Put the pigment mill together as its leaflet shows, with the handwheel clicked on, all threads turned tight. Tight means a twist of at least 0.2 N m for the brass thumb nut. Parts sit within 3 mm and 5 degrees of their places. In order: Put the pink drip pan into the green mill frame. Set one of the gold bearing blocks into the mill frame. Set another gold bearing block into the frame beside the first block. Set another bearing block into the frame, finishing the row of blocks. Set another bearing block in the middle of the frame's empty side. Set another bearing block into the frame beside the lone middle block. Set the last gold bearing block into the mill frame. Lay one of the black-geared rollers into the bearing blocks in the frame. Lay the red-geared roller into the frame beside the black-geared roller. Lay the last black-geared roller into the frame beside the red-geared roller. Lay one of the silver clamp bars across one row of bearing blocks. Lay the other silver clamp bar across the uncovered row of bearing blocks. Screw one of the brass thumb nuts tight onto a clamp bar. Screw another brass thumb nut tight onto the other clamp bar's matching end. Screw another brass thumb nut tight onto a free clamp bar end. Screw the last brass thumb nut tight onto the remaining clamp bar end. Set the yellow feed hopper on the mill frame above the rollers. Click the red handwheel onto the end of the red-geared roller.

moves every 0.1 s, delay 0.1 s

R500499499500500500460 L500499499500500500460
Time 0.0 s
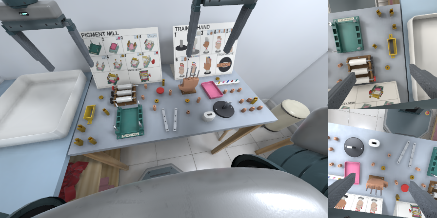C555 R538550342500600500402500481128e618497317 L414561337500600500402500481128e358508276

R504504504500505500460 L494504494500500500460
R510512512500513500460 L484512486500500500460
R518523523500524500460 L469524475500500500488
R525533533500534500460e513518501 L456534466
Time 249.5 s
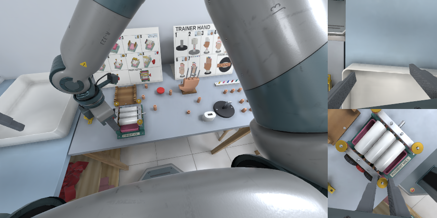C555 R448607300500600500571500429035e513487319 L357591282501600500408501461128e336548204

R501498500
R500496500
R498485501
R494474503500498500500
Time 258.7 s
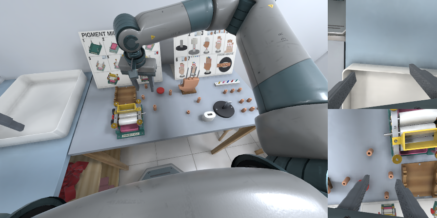C555 R481599350504596528401500514062e561521349 L357591282501600500408501461128e336548203

R545535550528518494500
R538532540524515494500
R529525530519512495500
R517516518
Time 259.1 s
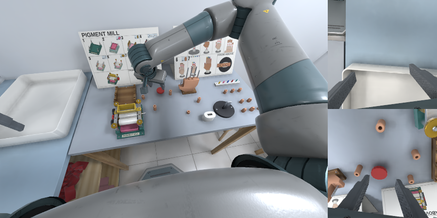C555 R493609364516585551405499531062e561525350 L357591282501600500408501461128e336548203

R509508508506504498500
hold
hold
hold
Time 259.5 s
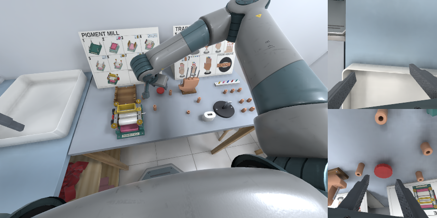C555 R495612367519582554406499535062e559527350 L357591282501600500408501461128e336548203

R501501500
R501508500
R501517500
R502523500
R501523500
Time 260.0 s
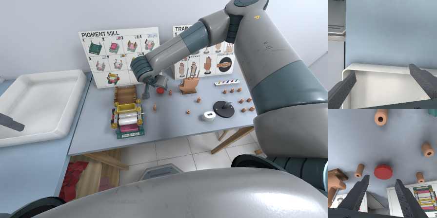C555 R495615367520582554406500535062e559530351 L357591282501600500408501461128e336548203

R501518499499500500500
R501511499
hold
R501502499500500500460
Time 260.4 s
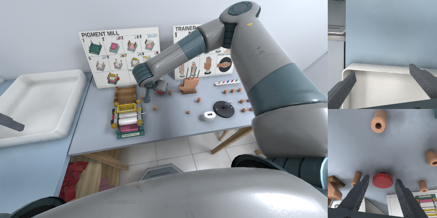C555 R496620367520582554406500535062e558533351 L357591282501600500408501461128e336548203

R501500499500500500460
R501499499500500500460
R501499499500500500490
R501497499500500500490
R501485499500500500490
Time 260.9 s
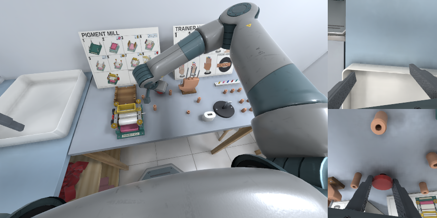C555 R496621367520582554406500535047e558533351 L357591282501600500408501461128e336548203

R501470500
R501454500e506468494
R501443499e507460491
R501436499
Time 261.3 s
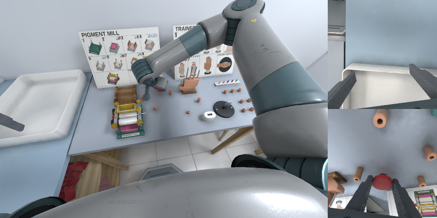C555 R495612367520582554406500535047e560525350 L357591282501600500408501461128e336548203

R501433499
R501433497498502501500
R502437492494505503500
R504448478485511507500
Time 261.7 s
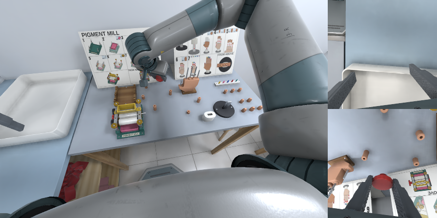C555 R495592367520583553406500535047e563512346 L357590282501600500408501461128e336548203

R505461463476518512500
R505479449469523517500
R504493441466526521500e539515501
R503508438465527525500e549528502
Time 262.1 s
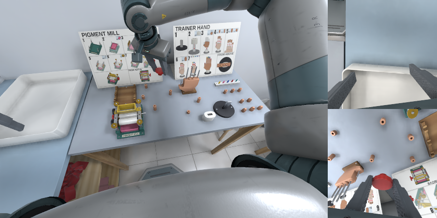C555 R497580356516595528414499552047e572511345 L357590282501600500408501461128e336548203

R501517439466528528500e557542502
R499527444468528530500e568554499
R497534450471528532500
R496540459473528535500
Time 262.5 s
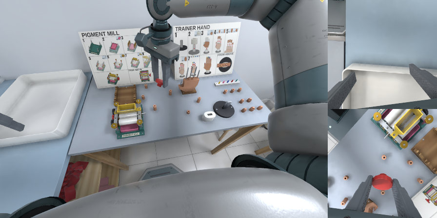C555 R497586338490599493433499575047e591524345 L357591282501600500408501461128e336548203

R494544466476528537500
R492545473479528539500
R491545477482527539500
R487543480486525537500
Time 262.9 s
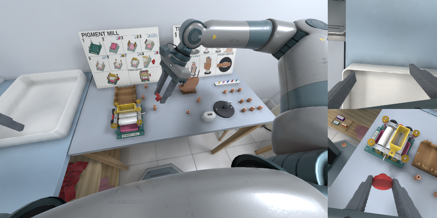C555 R494599328450584478459499591047e615549336 L357590282501600500408501461128e336548203

R483539482489523533500e547567460
R477529483493516524500e520549478
R474520485e498531496
R479511489e489517505
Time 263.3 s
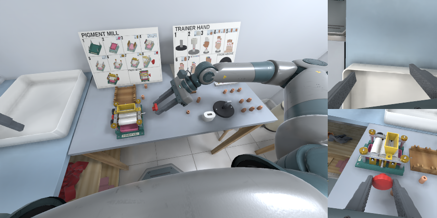C555 R488611323422560484480500598047e625566328 L357590282501600500408501461128e335548203

R487505493
hold
hold
hold
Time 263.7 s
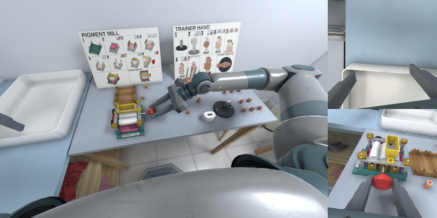C555 R484613321420558485482501598047e623568329 L357591282501600500408501461128e336548203

hold
hold
R499499499
R498499499
R496499499501501501500
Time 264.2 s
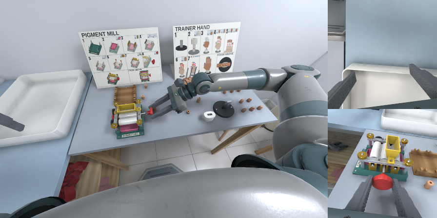C555 R483613321420558485482501598047e622569330 L357591282501600500408501461128e336548203

R495500499
R494500498
R494499498500500500500
R494499498
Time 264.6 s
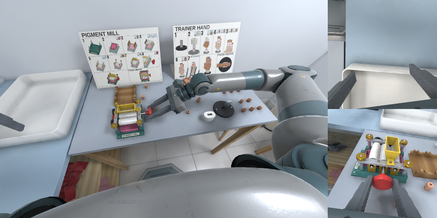C555 R482613321419557486483500598047e621570331 L357591282501600500408501461128e336548203

R495499498
R495499498
R494500498
hold
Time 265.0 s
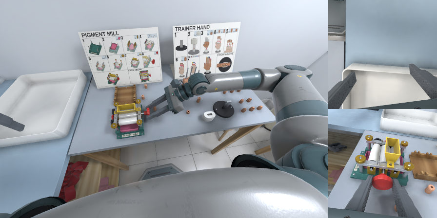C555 R480613321419557486482500598047e619570332 L357591282501600500408501461128e336548203

hold
hold
hold
R498499499
R496499499
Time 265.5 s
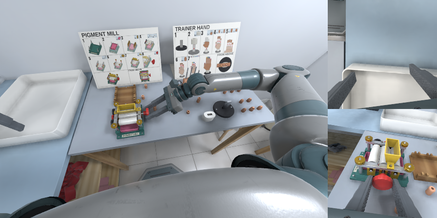C555 R479613321419557486483500598047e618570332 L357591282501600500408501461128e336548203

R493499498
R493499498
R493499498
R491499498
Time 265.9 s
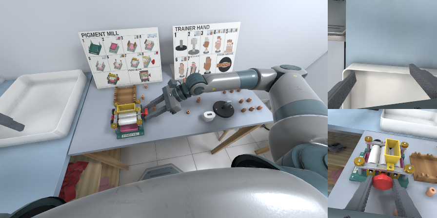C555 R477613320420558486482500598047e616571333 L357590282501600500408501461128e335548203

R490499498
R489499497
hold
hold
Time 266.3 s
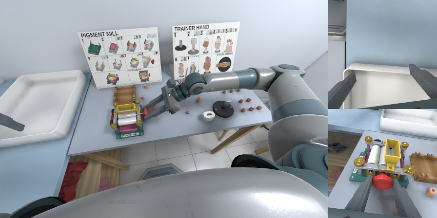C555 R477613320420558486482500598047e614571334 L356590282500600500408500461128e335548203

hold
hold
R494499498
R498499499
R501499500
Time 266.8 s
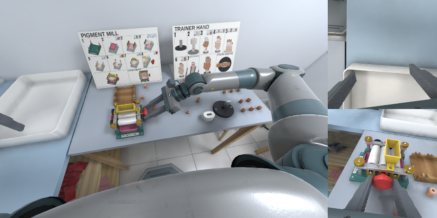C555 R477613320420558486482500598047e615571334 L356590282500600500408500461128e335548203

R503499500
R505499500
R506499500
hold
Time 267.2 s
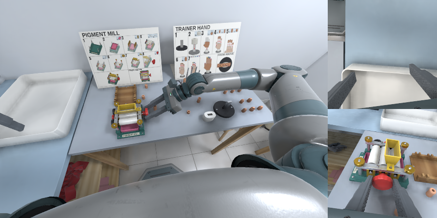C555 R479613320420558486482500598047e618571333 L357591282501600500408501461128e336548203

R504499500
hold
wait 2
R502499499
hold
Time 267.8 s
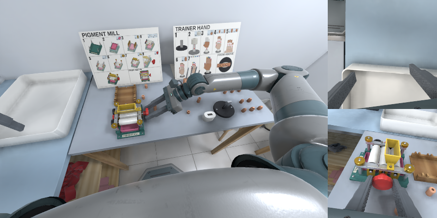C555 R479613320419557486482500598047e618571332 L357591282501600500408501461128e336548203

hold
hold
R503499500500500500511
R504499500
R505499500
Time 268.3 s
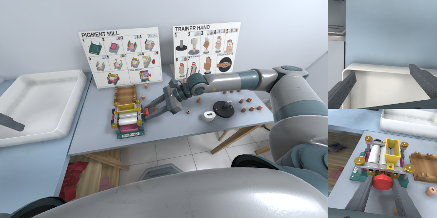C555 R479613320420558486483500598058e618571332 L357591282501600500408501461128e336548203

hold
hold
hold
R505496500
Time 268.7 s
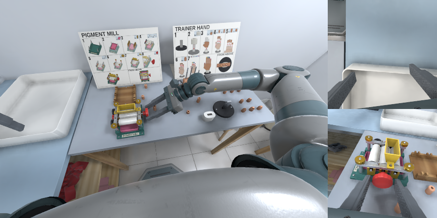C555 R479613321419558486483500598058e619571332 L357591282501600500408501461128e336548203

R513490502
R522479503
R527465504
R528451503500500500540
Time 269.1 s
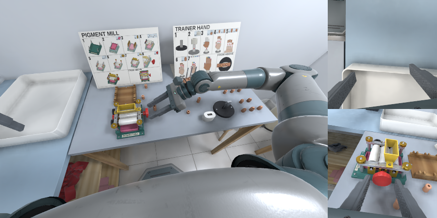C555 R484608322419558486483500599058e624567329 L357591282501600500408501461128e336548203

R526442503500500500540e525465486
R524442503500500500540e520464487
R519449502500499501531
R514461500
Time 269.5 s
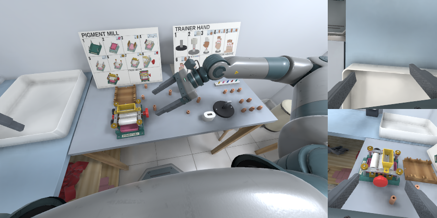C555 R492591323419558486483500599128e631556325 L357590282501600500408501461128e336548203

R508476500
R504488499500500500500
hold
hold
